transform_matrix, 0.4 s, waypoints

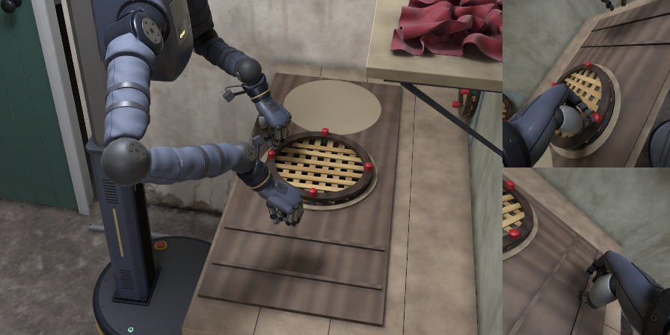R 430 -318 126, 0 0 -100, 100 -5 0, 14, tips 15 26 124, 15 67 126, 6 43 74, -10 40 66, -21 39 60. L 353 27 92, 0 0 -100, -84 55 0, 0, tips 16 -39 124, 16 -55 126, 6 -44 74, -10 -40 66, -22 -39 59. Base. Camera 541 -1525 1285, -12 76 -63, 99 15 -1
right matrix: 0.051 0.999 0.002 0.430 0.999 -0.051 0.003 -0.318 0.003 0.002 -1.000 0.126; gripper: 0.014; thumb: 0.015 0.026 0.124; index: 0.015 0.067 0.126; middle: 0.006 0.043 0.074; ring: -0.010 0.040 0.066; little: -0.021 0.039 0.060
left matrix: -0.548 -0.836 -0.001 0.353 -0.836 0.548 -0.002 0.027 0.002 0.000 -1.000 0.092; gripper: 0.000; thumb: 0.016 -0.039 0.124; index: 0.016 -0.055 0.126; middle: 0.006 -0.044 0.074; ring: -0.010 -0.040 0.066; little: -0.022 -0.039 0.059
base: 0.000 0.000 0.000

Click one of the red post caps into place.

right matrix: 0.051 0.999 0.002 0.430 0.999 -0.051 0.003 -0.317 0.003 0.002 -1.000 0.125; thumb: 0.015 0.027 0.124; ring: -0.010 0.040 0.065
left matrix: -0.548 -0.836 -0.001 0.354 -0.836 0.548 -0.002 0.027 0.003 0.000 -1.000 0.089; gripper: 0.001; thumb: 0.015 -0.039 0.125; index: 0.017 -0.056 0.125; middle: 0.006 -0.044 0.075; little: -0.021 -0.039 0.059
